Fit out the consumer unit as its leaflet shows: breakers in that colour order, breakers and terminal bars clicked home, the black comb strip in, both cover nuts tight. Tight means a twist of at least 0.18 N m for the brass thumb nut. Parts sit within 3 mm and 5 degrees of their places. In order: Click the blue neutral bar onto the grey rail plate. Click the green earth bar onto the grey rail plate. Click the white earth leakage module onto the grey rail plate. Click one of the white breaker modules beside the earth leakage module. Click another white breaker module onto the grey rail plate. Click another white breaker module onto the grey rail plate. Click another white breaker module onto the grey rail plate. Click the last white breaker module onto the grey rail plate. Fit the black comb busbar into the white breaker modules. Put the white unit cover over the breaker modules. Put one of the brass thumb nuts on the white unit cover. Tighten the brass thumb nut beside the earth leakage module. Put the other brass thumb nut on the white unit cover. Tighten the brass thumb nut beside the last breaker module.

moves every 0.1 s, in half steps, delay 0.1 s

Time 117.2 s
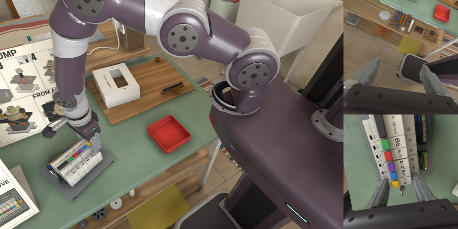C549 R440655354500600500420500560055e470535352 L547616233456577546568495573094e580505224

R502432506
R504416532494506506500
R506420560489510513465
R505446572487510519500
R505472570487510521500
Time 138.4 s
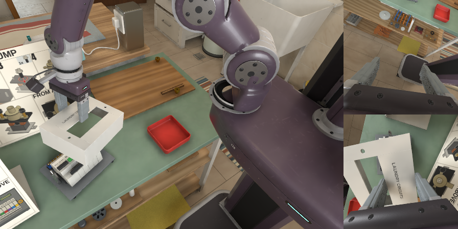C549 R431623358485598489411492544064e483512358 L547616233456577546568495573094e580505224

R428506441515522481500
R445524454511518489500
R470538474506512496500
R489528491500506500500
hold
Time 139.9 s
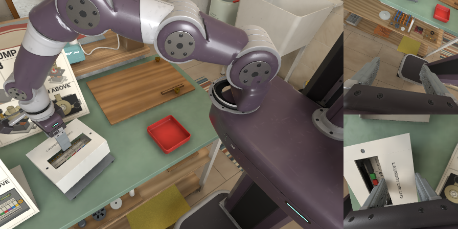C549 R418647350501600500420500560064e467540350 L547616233456577546568495573094e580505224

hold
hold
R504498500
R506498500
hold
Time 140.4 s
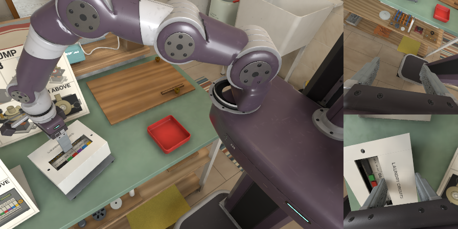C549 R419648350500600500420500560064e467540350 L547616233456577546568495573094e580505224

hold
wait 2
R502498500
hold
R502498500
hold
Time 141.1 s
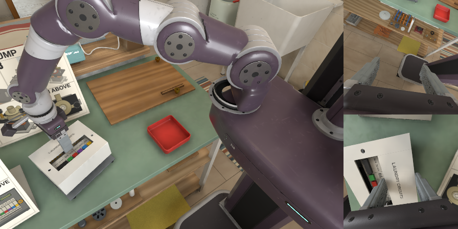C549 R419648350500600500420500560064e467540350 L547616233456577546568495573094e580505224

hold
hold
R504496502498498500500
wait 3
R502498500
R502500500
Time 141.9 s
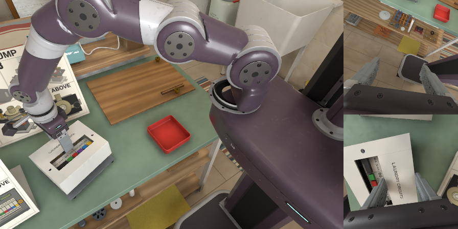C549 R419648350500600499420501559064e467540350 L547616233456577546568495573094e580505224

R502504500
R502504500
R502504500
R502504500
hold
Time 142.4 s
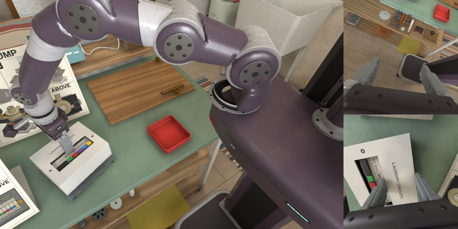C549 R419650350500600499420501559064e467542350 L547616233456577546568495573094e580505224

hold
hold
R502498500500500500514
R502498500500500500508
hold
hold
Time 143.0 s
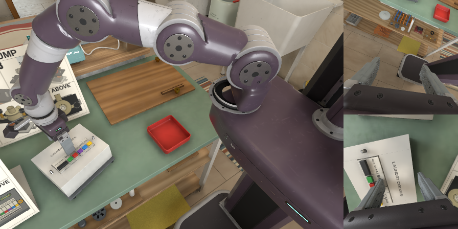C549 R419651350500600499420500559072e467542350 L547616233456577546568495573094e580505224

hold
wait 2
R506466506500496502500
R511436513498492504470
R529436540493486511500
R549456567489480517500
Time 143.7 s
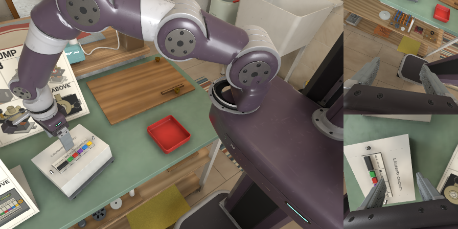C549 R420644351498600499418499557057e469536351 L547616233456577546568495573094e580505224

R547474567487478521500
R536488554490480523500
R527496542493482521500
R523498534495484518500
R520498529497486516500
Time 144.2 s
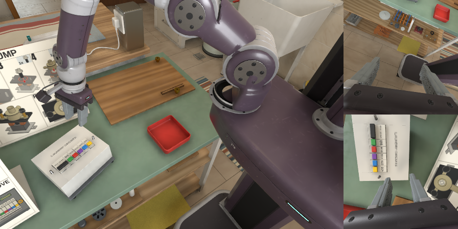C549 R430638366481597488410488542042e477523365 L547616233456577546568495573094e580505224

R520498527497488516500
R518496525499488516500
R518496525501488516500
R520498525501486516500
R520498527501484518500
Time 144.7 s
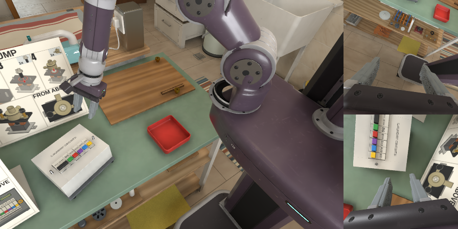C549 R434638374468593484409474531042e482522373 L547616233456577546568495573094e580505224

R522496532504482522500e530506532
R527496536506480524500e531504534
R531496542512478527500 Le500500500
R538496549516474531500
R548496557524470530500
